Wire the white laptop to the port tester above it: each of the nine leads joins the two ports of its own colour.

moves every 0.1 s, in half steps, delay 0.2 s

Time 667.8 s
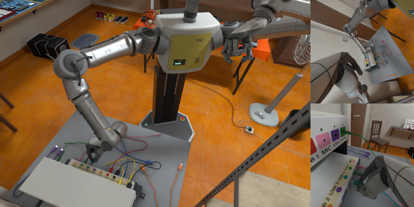C549 R428713339486590459408504538000t517540633i519562635m507549568r489546560e423599381 L575590381509585449600495508017t516472622i518426624m506453580r489456571e677570427

R500506500493508490500t509522491
R499502497496506494500t509522491
Rt509522491
Rt509522491
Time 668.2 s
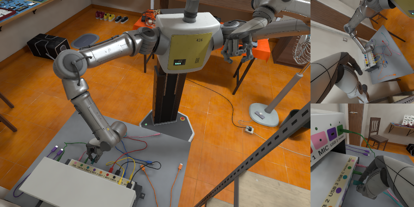C549 R428714339488589457409508542000t517540633i519562635m507549568r489546560e422600382 L575590381508585449600495508017t516472622i518426624m506453580r489456571e677570427

R502496501t509522491
Rt510522491
Rt510522491
Rt510522491
R502498501t510522491
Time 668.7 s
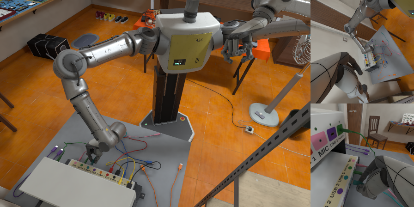C549 R427714338488589457410509543000t517540633i519562635m507549568r489546560e421600382 L575590381508585449600495508017t516472622i518426624m506453580r489456571e677570427

Rt510522491
R502498501t510522491
R500498500t510522491
Rt510522491
R501496498t511522491
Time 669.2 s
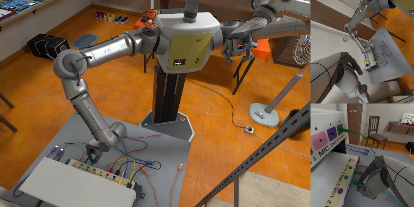C549 R428714338488589457410509543000t517540633i519562635m507549568r489546560e422600382 L575590381508585449600495508017t516472622i518426624m506453580r489456571e677570427

Rt511522491
Rt511522491
Rt511522491
Rt511522491
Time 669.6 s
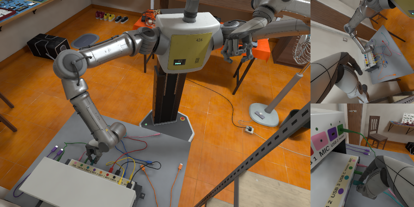C549 R427714338488589457410509543000t517540633i519562635m507549568r489546560e422600382 L575590381508585449600495508017t516472622i518426624m506453580r489456571e677570427

R500498500t511522491
Rt511522491
R499498497t512532484i505468483
R500498496t512539478i507462477
R498498495t513540477
R496498494t513541477i509462477
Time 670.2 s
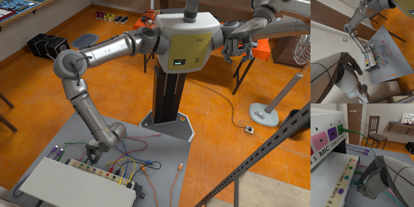C549 R427714338488589457410509543000t517540633i518562635m507549568r489546560e422600382 L575590381508585449600495508017t516472622i518426624m506453580r489456571e677570427

R497498492t513540477
R495500491t513540477e508498493
R494500489t513540477i510461477
R495498487t513540477
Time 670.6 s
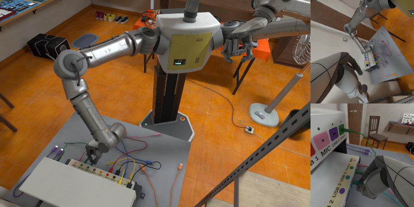C549 R428714337488589457410509543000t517541633i517562635m507549568r489546560e422600382 L575590382508585449600495508017t516472622i518426624m506453580r489456571e677570427

Rt513540477
R494498489t513539477
R494498493t513539477
R496496498t505539478i509459475
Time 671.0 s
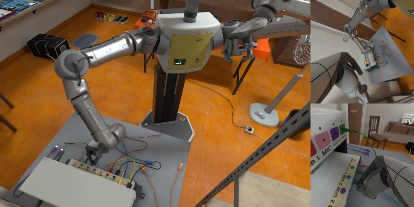C549 R428715337488590457410509543000t517541633i517562635m507549568r489546560e423600381 L575590382508585449600495508017t516472622i518426624m506453580r489456571e677570427

R497496501t505539478
Rt505539478
Rt505539477
Rt505539477
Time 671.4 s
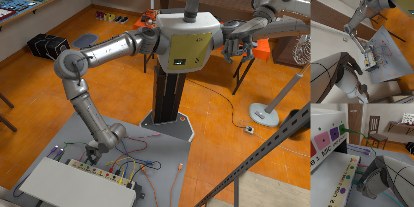C549 R428714337488589457410509543000t517541633i517562635m507549568r489546560e423600381 L575590381508585449600495508017t516472622i518426624m506453580r489456571e677570427

Rt505539477
R496498500499496502500t505539478
R496498500499490502500t505539478
R494498499499488502500t505539478
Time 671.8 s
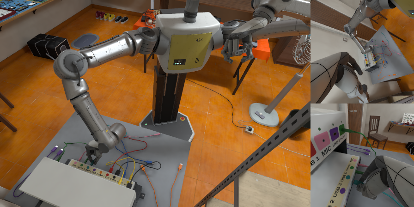C549 R428714337488589457410509543000t517541633i517562635m507549568r489546560e422600381 L575590381508585449600495508017t516472622i518426624m506453580r489456571e677570427

R493498497499492502500t505539478
R494498495499496502500t505539478
R493498490500496500500t505539477
R494498489t505539477
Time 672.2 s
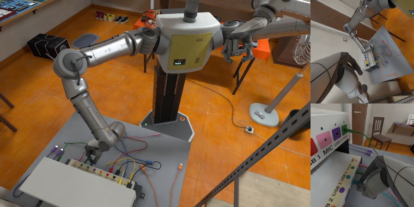C549 R427714337490589456407508537000t517541633i517562635m507549568r489546560e422599382 L575590382508585449600495508017t516472622i518426624m506453580r489456571e677570427

R492498488t505539478
R493500486t505539478
R493500486497498501500t505539478
R493498490t505539478
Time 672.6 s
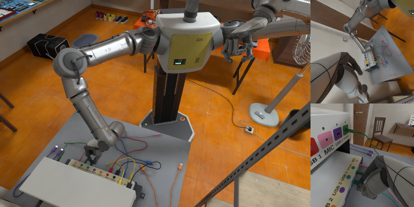C549 R427714337491590456407508535000t517541633i517562635m507549568r489546560e422599382 L575590382508585449600495508017t516472622i518426624m506453580r489456571e677570427

R495498496497502501500t505539478
R496498498t505539478
R497498497t505539478
R497498497t505539478
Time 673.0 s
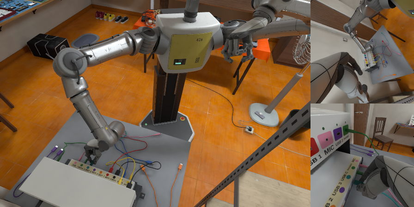C549 R427714337491589456407508535000t517541633i517562635m507549568r489546560e421599382 L575590382508585449600495508017t516472622i518426624m506453580r489456571e677570427

Rt505539478
Rt505539478
R497498497501500503500t505539478
R499498497502502505500t505539478
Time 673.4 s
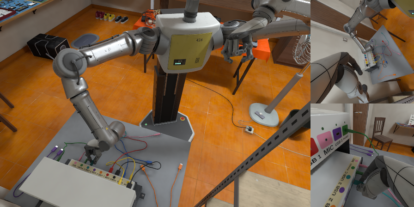C549 R427714337491589456407508535000t517541633i517562635m507549568r489546560e421599382 L575590381508585449600495508017t516472622i518426624m506453580r489456571e677570427

R501498498501502507500t505539478
R501498498501502507500t505539478
R501498498501502507500t505539478
R498498495t505539478
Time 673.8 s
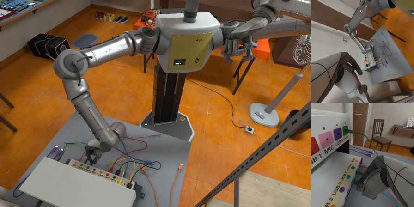C549 R427714337488589457407505536000t517541633i517562635m507549568r489546560e423600381 L575590381508585449600495508017t516472622i518426624m506453580r489456571e677570427

R497498492t505539478
R495498491t505539478
R496498489t505539478
R495498487t505539478
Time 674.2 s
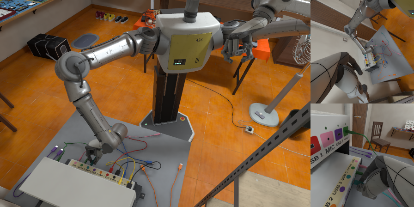C549 R427714337485590458407502537000t517541633i517562635m507549568r489546560e424600380 L575590382508585449600495508017t516472622i518426624m506453580r489456571e677570427

Rt505539478
Rt505539478
R495498491t505539478
R497498497t505539478
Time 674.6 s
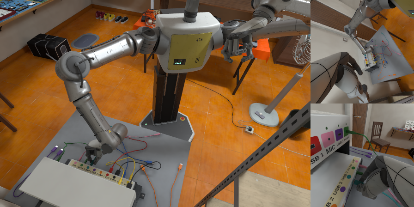C549 R427714337485590458407502537000t517541633i517562635m507549568r489546560e424600380 L575590382508585449600495508017t516472622i518426624m506453580r489456571e677570427

R498498499t505539478
Rt505539478
Rt505539478
Rt505539478
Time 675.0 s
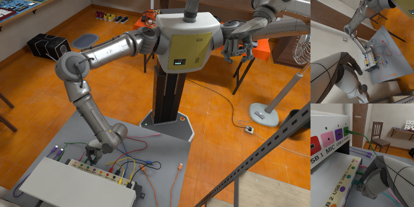C549 R427714337485590458407502537000t517541633i517562635m507549568r489546560e424600380 L575590381508586449600495508017t516472622i518426624m506453580r489456571e677570427

Rt505539478
R498498495t505539478
R497498492t505539478
R494498489t505539478
R493498486t505539478
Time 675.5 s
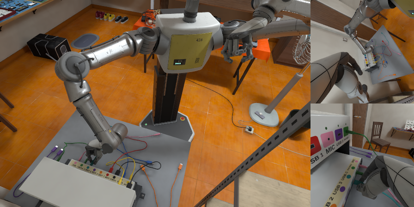C549 R427714337485590458407502537000t517541633i517562635m507549568r489546560e424600380 L575590382508585449600495508017t516472622i518426624m506453580r489456571e677570427

R494498484499498502500t505539478
R493500481t505539478
R491500481498498499500t505539478
Rt505539478
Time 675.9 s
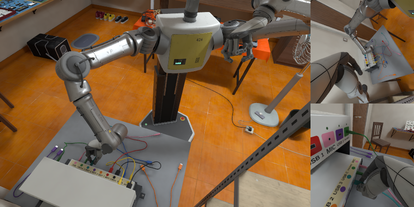C549 R427714336485590459407501536000t517541633i517562635m507549568r489546560e424601379 L575589382508585449600495508017t516472622i518426624m506453580r489456571e677570427

R496498498t505539478
R500496509499502502500t505539478
R504496511t505539478
R502498510500502500500t505539478
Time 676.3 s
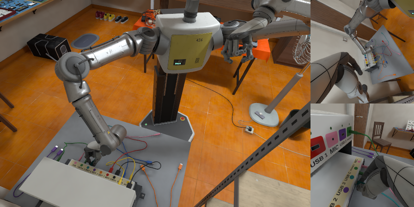C549 R426715335486590458407502536000t517541633i517562635m507549568r489546560e424601379 L575590381508586449600495508017t516472622i518426624m506453580r489456571e677570427

Rt505539478
Rt505539478
R501496507t505539478
Rt505539478
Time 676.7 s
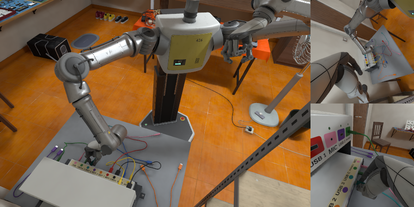C549 R427715335485589458407502537000t517541633i517562635m507549568r489546560e424601379 L575590381509586449600495508017t516472622i518426624m506453580r489456571e677570427

Rt505539478
Rt505539478
Rt505539478
R502496501503498499500t505539478
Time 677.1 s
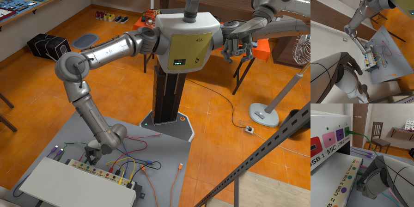C549 R427714336485590458407502537000t517541633i517562635m507549568r489546560e424600380 L575590381508585449600495508017t516472622i518426624m506453580r489456571e677570427

R504494502508496497500t505539478
R502494501510496498500t505539478
Rt505539478
R501498498t505539478
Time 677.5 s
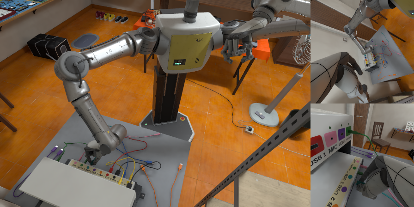C549 R427714336487591461407502536000t517541633i517562635m507549568r489546560e424600380 L575590381508585449600495508017t516472622i518426624m506453580r489456571e677570427

R501498498t505539478
R501498498t505539478
R499496497t505539478
Rt505539478
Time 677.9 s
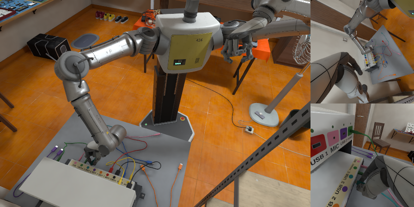C549 R427714335487592463406501535000t517541633i517562635m507549568r489546560e424600380 L575590381508585449600495508017t516472622i518426624m506453580r489456571e677570427

R500498496t505539478
R500498496t505539478
Rt505539478
Rt505539478
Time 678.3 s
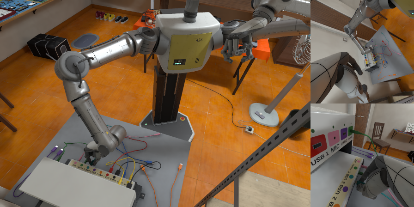C549 R427714335487592463406501535000t517541633i517562635m507549568r489546560e424600380 L575590381508585449600495508017t516472622i518426624m506453580r489456571e677570427

Rt505539478
Rt505539478
R497498497498496499500t505539478
R497498497498494499500t505539478
R496496494500494500500t505539478
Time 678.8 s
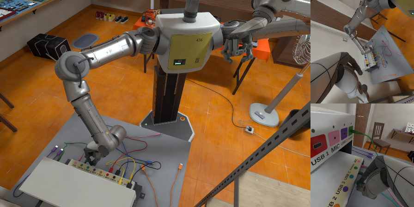C549 R427714335487592463406501535000t517542633i517563635m507549568r489546560e424600380 L575590381508585449600495508017t516472622i518426624m506453580r489456571e677570427

Rt505539478
R497498492t505539478
R498498490t505539478
Rt505539478
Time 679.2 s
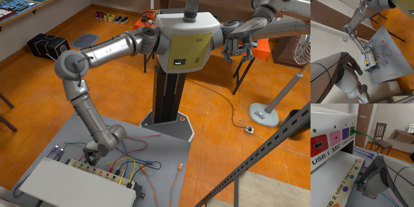C549 R426714335489592463405501532000t517541633i517562635m507549568r489546560e423600380 L575590382508585449600495508017t516472622i518426624m506453580r489456571e677570427

Rt505539478
Rt505539478
Rt505539478
Rt505539478
Rt505539478
R498498490t505539478
Rt505539478
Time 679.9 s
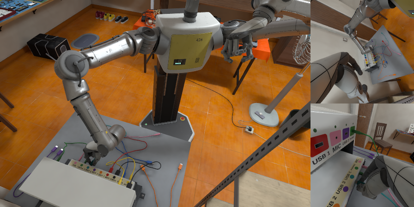C549 R426714335489592463405501532000t517541633i517562635m507549568r489546560e424600380 L575590382508585449600495508017t516472622i518426624m506453580r489456571e677570427

R496498489t505539478
Rt505539478
Rt505539478
R497496488t505539478
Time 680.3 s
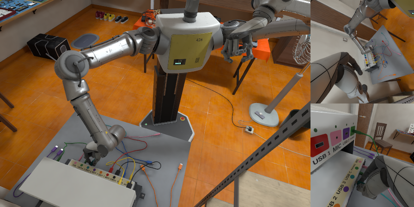C549 R426715335489592463405501532000t517541633i517562635m507549568r489546560e424600380 L575590382508585449600495508017t516472622i518426624m506453580r489456571e677570427

Rt505539478
Rt505539478i509459475
R497498488t505539478
Rt505539478
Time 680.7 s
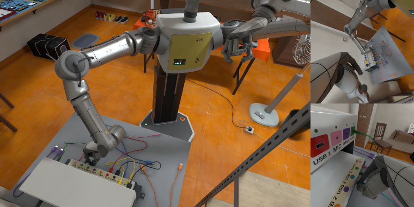C549 R426714335489592463405501532000t517541633i517562635m507549568r489546560e424600380 L575590382508585449600495508017t516472622i518426624m506453580r489456571e677570427

Rt505539478
Rt505539478
Rt505539478
Rt505539478
Rt505539478
Rt505539478
R495498487t505539478
Rt505539478
Rt505539478
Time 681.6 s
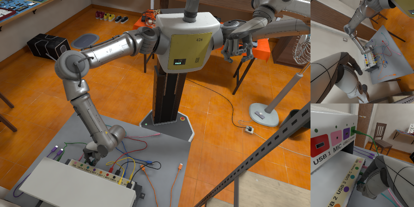C549 R426714334489592463405501532000t517541633i517562635m507549568r489546560e424600380 L575590382508585449600495508017t516472622i518426624m506453580r489456571e677570427

Rt505539478
R496498485t505539478
Rt505539478
Rt505539478
Rt505539478
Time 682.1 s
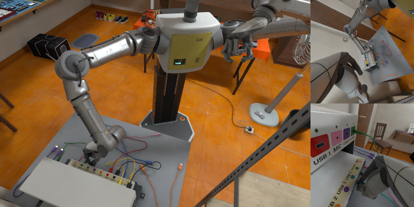C549 R426714334489592463405501532000t517541633i517562635m507549568r489546560e424600380 L575590382508585449600495508017t516472622i518426624m506453580r489456571e677570427

R496498485t505539478
Rt505539478e508500493
Rt505539478
Rt505539478
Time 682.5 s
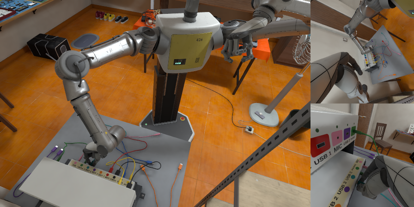C549 R426715334489592463405501532000t517541633i517562635m507549568r489546560e424600380 L575590382508585449600495508017t516472622i518426624m506453580r489456571e677570427

Rt505539478
Rt505539478
Rt505539478
Rt505539478
R497496492t505539478
R498498495t505539478
R498498495t505539478
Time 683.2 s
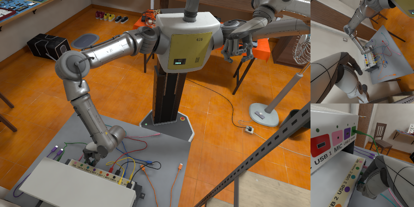C549 R426715334489592463405501532000t517541633i517562635m507549568r489546560e424600379 L575590382508585449600495508017t516472622i518426624m506453580r489456571e677570427

R499498497t505539478
R500498500t505539478
Rt505539478
R500498500t505539478
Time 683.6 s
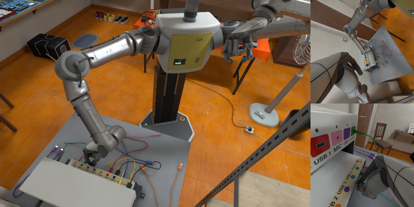C549 R426715334489592463405501532000t517541633i517562635m507549568r489546560e424600380 L575590381508585449600495508017t516472622i518426624m506453580r489456571e677570427

Rt505539478
Rt505539478
R500498500t505539478
Rt505539478
Rt505539478
Rt505539478
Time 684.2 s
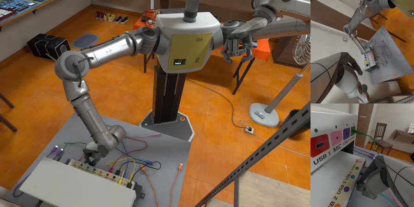C549 R426714334489592463405501532000t517541633i517562635m507549568r489546560e424599380 L575590381508585449600495508017t516472622i518426624m506453580r489456571e677570427

R501498503t505539478
R500498504t505539478
R502498505t505539478
R502498505t505539478
R502498505t505539478
Rt505539478
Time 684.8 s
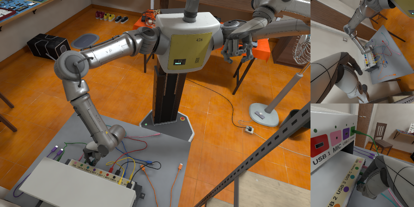C549 R426714335489592462405501532000t517541633i517562635m507549568r489546560e424599380 L575590381508585449600495508017t516472622i518426624m506453580r489456571e677570427

Rt505539478
Rt505539478
Rt505539478
Rt505538479
Rt504532484i507466482
Rt503525490i505473488m500501499r500501499
R501498503t501517494i503481493
Rt501511497i502488496
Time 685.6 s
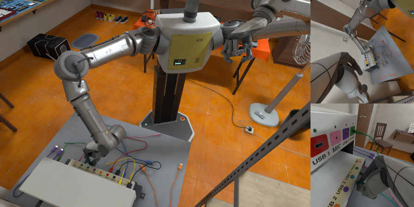C549 R426714335489592462405501532000t517541633i517562635m507549568r489546560e424599380 L575590381509585449600495508017t516472622i518426624m506453580r489456571e677570427

Rt501508498i502491497
Rt501506498i501493498m500499501
R502498505t501504499i501495499r500499501
R505498509497502501500i500496499m500499503r500499503
